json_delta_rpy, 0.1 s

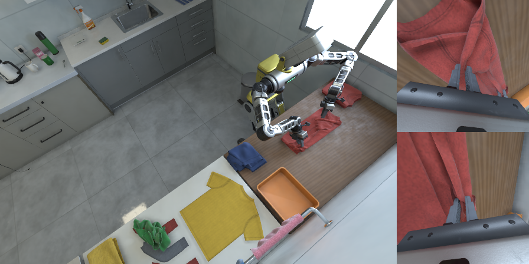R 426 -125 31, 57 0 -82, 82 3 57, 13. L 361 162 59, 23 -25 -94, 63 -70 34, 13. Base. Camera 622 -925 1345, -48 18 -86, 55 82 -14

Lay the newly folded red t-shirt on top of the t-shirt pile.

{"right": {"position": {"x": -4.9, "y": 0.2, "z": 5.8}}, "left": {"position": {"x": -0.6, "y": 1.4, "z": 4.7}}}
